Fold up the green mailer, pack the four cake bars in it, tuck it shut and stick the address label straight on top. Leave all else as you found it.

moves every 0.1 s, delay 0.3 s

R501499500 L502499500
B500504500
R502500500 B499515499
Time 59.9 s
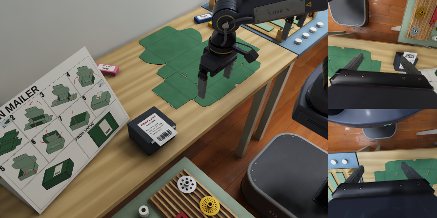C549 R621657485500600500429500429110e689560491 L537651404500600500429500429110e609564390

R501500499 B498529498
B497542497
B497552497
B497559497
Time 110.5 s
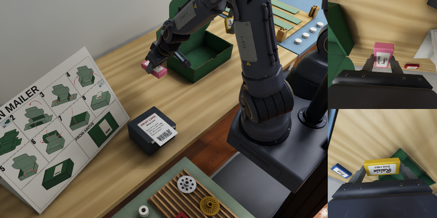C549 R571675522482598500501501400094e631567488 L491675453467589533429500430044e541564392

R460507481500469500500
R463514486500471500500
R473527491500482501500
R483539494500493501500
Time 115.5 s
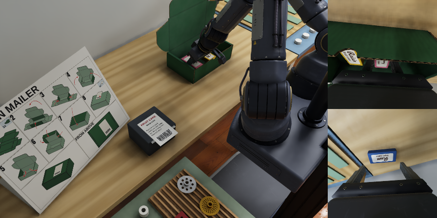C549 R551689586487595528410500457102e596601508 L529701492469589533427500432044e570581440

R499499499
hold
R500499498
hold
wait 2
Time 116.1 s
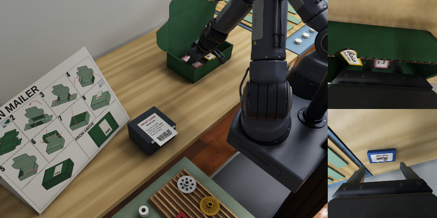C549 R551689585487595528410500457102e596601508 L528701492469589533427500432044e570581440

R501515498500500500508 L500499499500500500532
R501530498
R501533498
R500523499
R501511498
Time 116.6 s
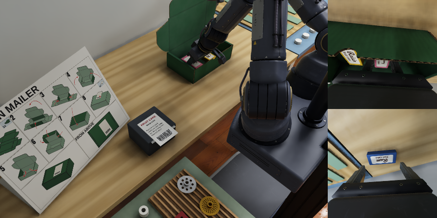C549 R551693585487595528410500457102e596602508 L528701492469589533427500432044e570581440

R501503499 L501495499
L500473499
R500499499 L499450497
L494440490500498500500
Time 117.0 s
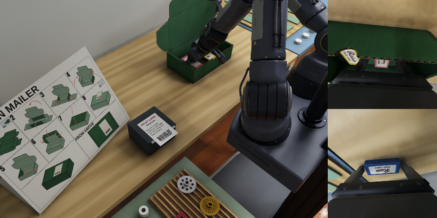C549 R551702585487595528410500457110e594607510 L528701492469589533427500432076e570581440

L487446481500494501500e488472453
L475465466500488502500e495481464
L466484452500483502500
L463497447500481502500
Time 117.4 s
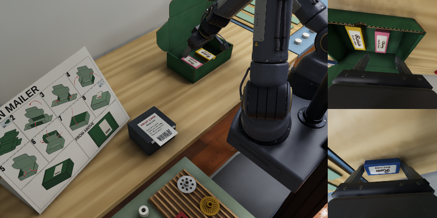C549 R551702585487595528410500457110e595607510 L527681490468589533428500430076e567570426

L460500445500480503500
L457501449501480503500
L453501455501480503500
L445501470500480503500
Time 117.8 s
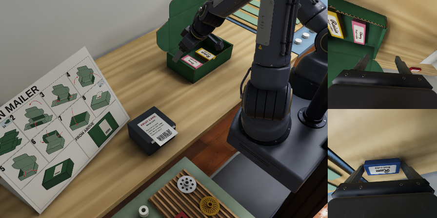C549 R551702585487595528410500457110e594607510 L513674470459588524447499415076e566564414

L439502486500480503500
L437502497500481503500
L435502502500481503500
L437502504500482503500
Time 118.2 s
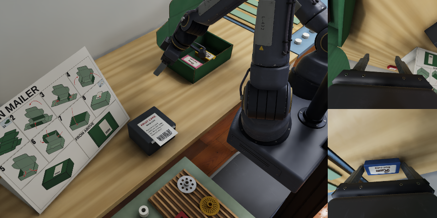C549 R551702585487595528410500457110e594607510 L492675455450586512474498403076e564565415

L438502504501483503500
L438502505501483503500
L438501505501482503500
L436502505501482503500
